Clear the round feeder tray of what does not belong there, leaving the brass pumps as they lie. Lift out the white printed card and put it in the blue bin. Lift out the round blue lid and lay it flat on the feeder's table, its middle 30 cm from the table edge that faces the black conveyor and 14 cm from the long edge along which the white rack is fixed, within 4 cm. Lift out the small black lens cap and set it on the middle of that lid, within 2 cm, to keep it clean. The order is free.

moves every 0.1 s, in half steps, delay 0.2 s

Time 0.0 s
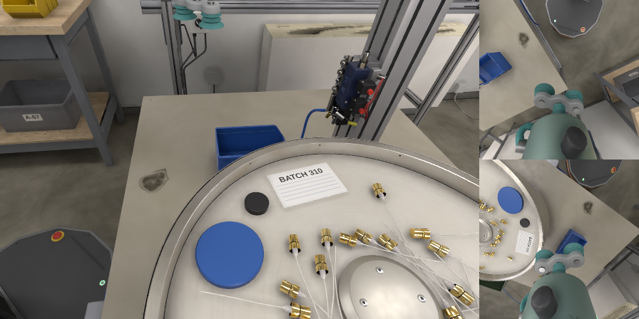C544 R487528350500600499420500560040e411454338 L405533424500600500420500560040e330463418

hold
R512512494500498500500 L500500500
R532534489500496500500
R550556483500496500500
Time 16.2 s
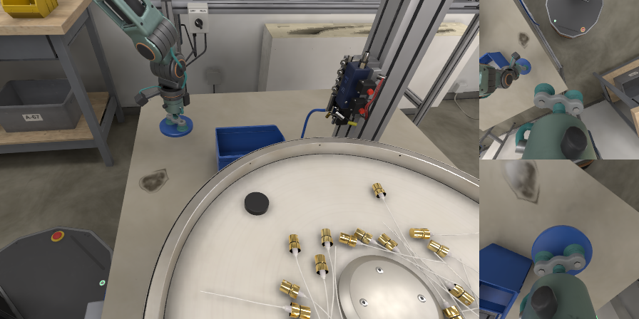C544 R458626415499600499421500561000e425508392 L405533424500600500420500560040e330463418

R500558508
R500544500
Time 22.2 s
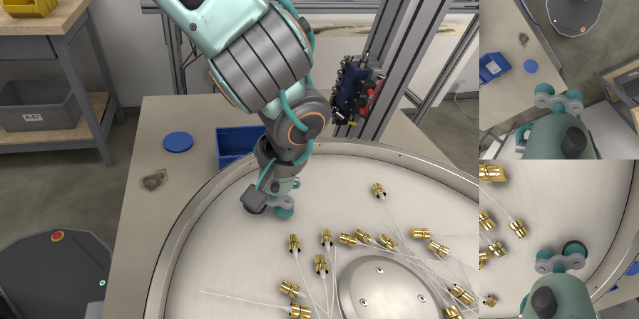C544 R516588318498600500403498522000e459486336 L405533424500600500420500560040e330463418

hold
R502468500
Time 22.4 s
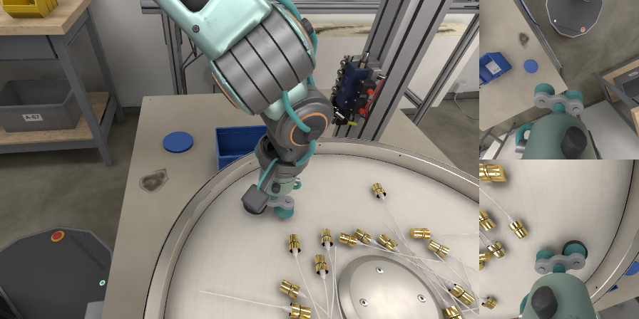C544 R516588318497600500403497522000e459486336 L405533424500600500420500560040e330463418

R500436502
R492422512
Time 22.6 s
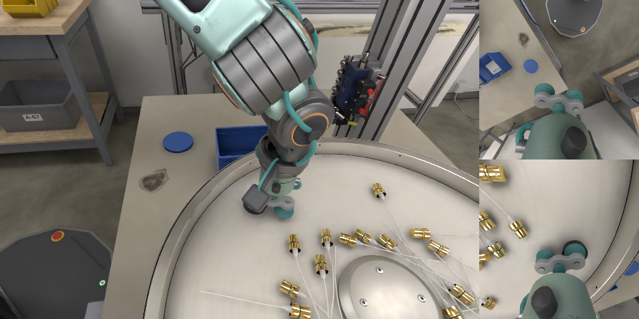C544 R516585318497600500403497522000e458485336 L406533424500600500420500560040e330463418

R483424528
R475446548e451466537
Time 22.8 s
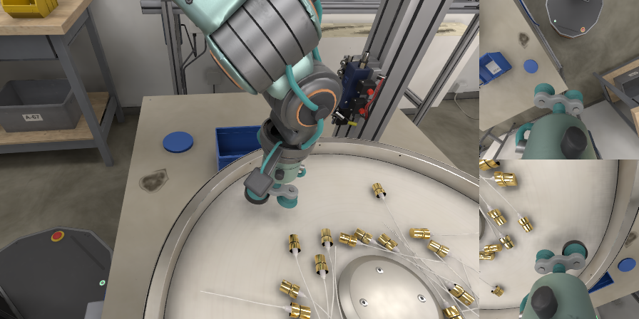C544 R516577319498600500403498522000e454480336 L406533424500600500420500560040e330463418

R467474565
R458500581
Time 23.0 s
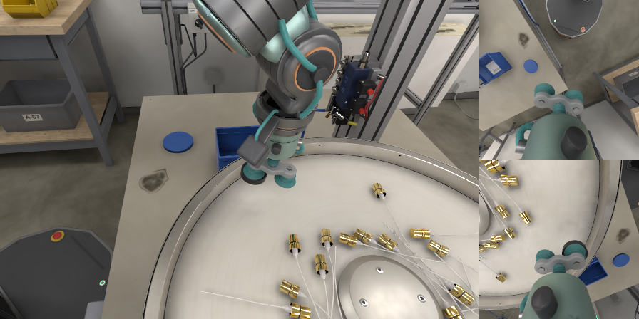C544 R513570324498600500403498523000e450476339 L405533424500600500420500560040e330463418

R452520587
R450532589
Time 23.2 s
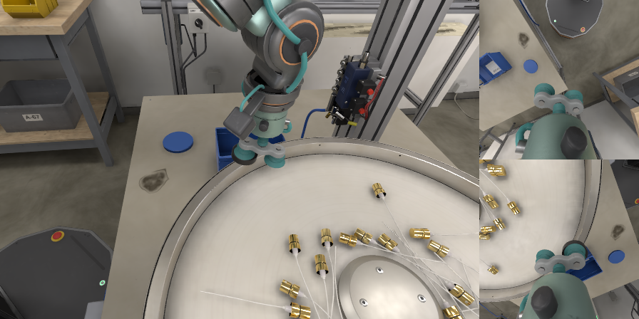C544 R508570333498600500403498523000e445475344 L405533424500600500420500560040e330463418

R452540587
R454546585
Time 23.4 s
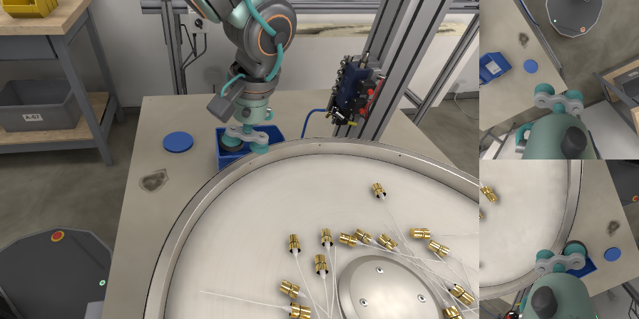C544 R501574345498600500403498523000e442475350 L405533424500600500420500560040e330463418

R454548585
R454552585
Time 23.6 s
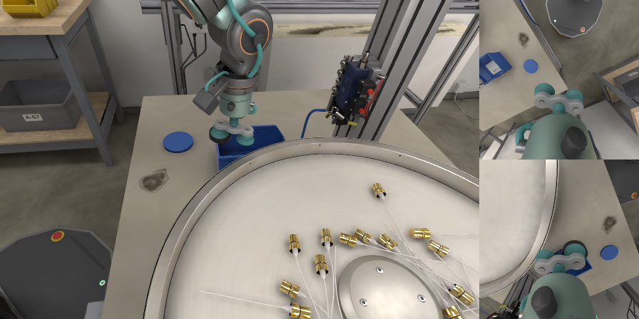C544 R498578352498600500403498523000e439476356 L405533424500600500420500560040e330463418

R456552581
R454554581
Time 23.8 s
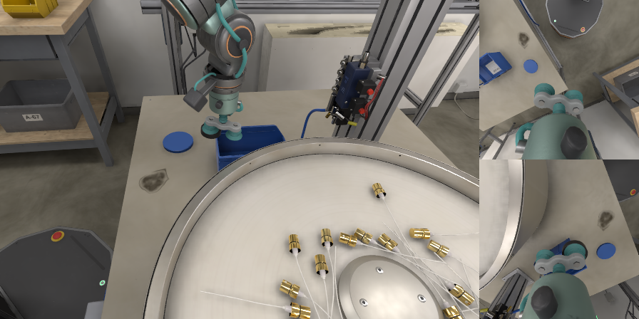C544 R493584361498600500403498523000e437478362 L405533424500600500420500560040e330463418

R454556579
R456558579
